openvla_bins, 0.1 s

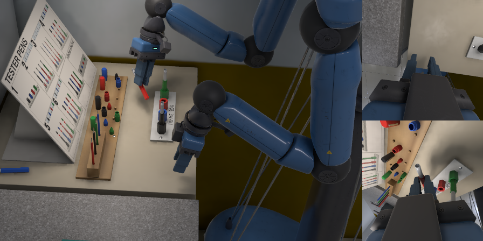R -115 -117 1642, -24 90 36, 74 -8 67, 13. L -3 105 1425, -30 71 63, 3 -66 75, 30. Base. Camera 1943, 5 -75 -66

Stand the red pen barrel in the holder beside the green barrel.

130 124 123 138 106 131 0 128 128 128 128 128 128 80 128 128 128
